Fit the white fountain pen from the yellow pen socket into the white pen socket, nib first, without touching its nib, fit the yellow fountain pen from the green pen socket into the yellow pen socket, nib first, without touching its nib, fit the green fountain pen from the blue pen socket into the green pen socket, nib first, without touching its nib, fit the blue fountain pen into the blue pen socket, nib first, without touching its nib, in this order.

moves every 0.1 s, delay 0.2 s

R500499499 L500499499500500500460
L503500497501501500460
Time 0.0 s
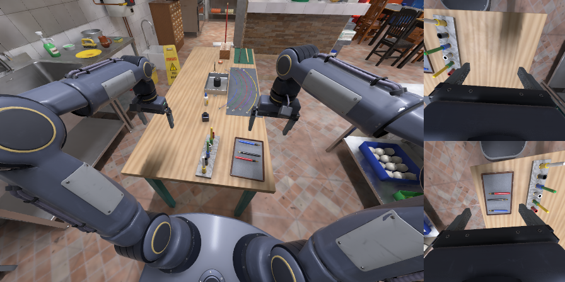C551 R549593337500600500401500517110e578536264 L443606357500600500401500517110e430536281

L507501494502502499460
L515503487505505498500
L524505480508508496460
L532507474510511495460
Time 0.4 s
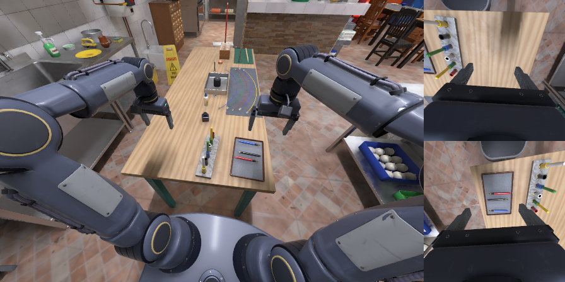C551 R549593337500600500401500517110e578536264 L446607355501600504402501521080e429535277

L537508470512513494464
R501500499 L539509468512513494500
L541509467512514494500
L541509468513514494500
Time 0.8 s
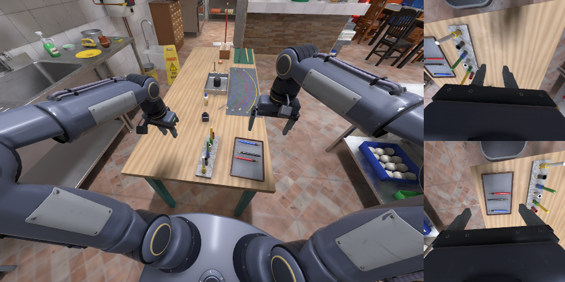C551 R549593337500600500401500517110e578536265 L461610343511598519408503538030e426535262

L540508468513513493500
L538507469511513494500
L534506472510512495500
L526505479508509495500
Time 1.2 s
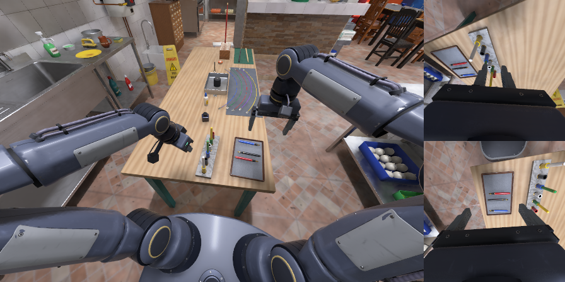C551 R550593338500600500401500517110e578536265 L479614330524591533417501556030e421537250

L517503486505506496500
L509501492
L503500496501501500500
hold
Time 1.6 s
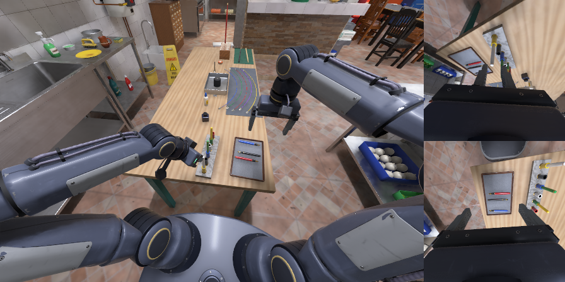C551 R550593338500600500401500517110e578536265 L487616324532587538423500564030e419538246

hold
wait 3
L501499499
hold
L500499499
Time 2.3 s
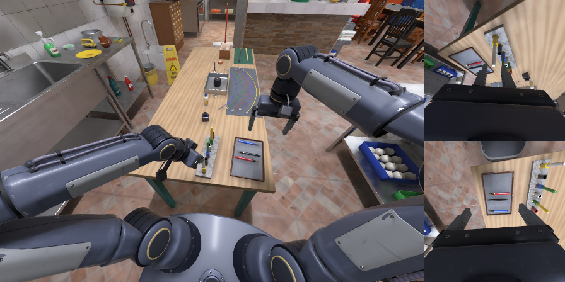C551 R550593338500600500401500517110e578536265 L487616324532587538423500564030e419538246

hold
hold
L502505501500500500497
L504512504
L507520508
